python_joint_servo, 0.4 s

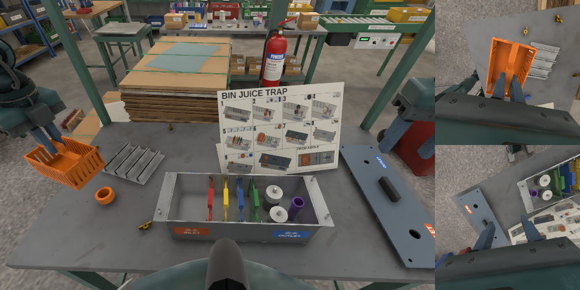R joints 104 72 -85 115 -78 105 -126, 381 -328 317, 0 -1 -100, 17 99 0, 56. L joints 97 72 -92 101 -87 95 -81, 434 391 248, 0 0 -100, 94 -34 0, 11. Torso joints 490. Base. Camera 112 3 572, 72 2 -69, 3 -100 0
right.servo_j([1.812, 1.255, -1.480, 2.007, -1.368, 1.829, -2.192])
right.gripper.move(0.056)
left.servo_j([1.702, 1.257, -1.600, 1.762, -1.515, 1.661, -1.413])
left.gripper.move(0.011)
torso.move(0.490)
base.move(0.000, 0.000, 0.000)

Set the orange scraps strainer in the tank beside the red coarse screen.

right.servo_j([1.812, 1.256, -1.480, 2.008, -1.368, 1.828, -2.193])
left.servo_j([1.675, 1.097, -1.561, 1.932, -1.488, 1.656, -1.487])
left.gripper.move(0.000)
